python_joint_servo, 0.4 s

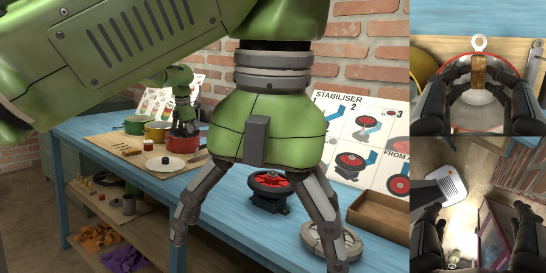R joints -13 -54 96 77 112 159 146, 368 -121 219, 2 4 -100, 93 -38 1, 126, tips 18 -74 147, 18 74 147, -18 74 147, -18 -74 147. L joints 72 26 36 22 31 -92 90, 277 736 42, 10 10 -99, 70 -71 0, 25, tips 18 21 146, 18 -20 145, -18 -20 145, -18 20 146. Torso joints 748. Base. Camera 305 -356 396, 4 95 -29, 100 -3 4
right.servo_j([-0.222, -0.945, 1.679, 1.339, 1.963, 2.779, 2.551])
right.gripper.move(0.126)
right.move_thumb(0.018, -0.074, 0.147)
right.move_index(0.018, 0.074, 0.147)
right.move_middle(-0.018, 0.074, 0.147)
right.move_ring(-0.018, -0.074, 0.147)
left.servo_j([1.249, 0.454, 0.631, 0.392, 0.548, -1.614, 1.574])
left.gripper.move(0.025)
left.move_thumb(0.018, 0.021, 0.146)
left.move_index(0.018, -0.020, 0.145)
left.move_middle(-0.018, -0.020, 0.145)
left.move_ring(-0.018, 0.020, 0.146)
torso.move(0.748)
base.move(0.000, 0.000, 0.000)

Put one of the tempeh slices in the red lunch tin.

left.servo_j([1.248, 0.462, 0.609, 0.391, 0.536, -1.587, 1.563])
left.gripper.move(0.022)
left.move_thumb(0.018, 0.020, 0.146)
left.move_index(0.018, -0.018, 0.145)
left.move_middle(-0.018, -0.018, 0.146)
left.move_ring(-0.018, 0.018, 0.145)
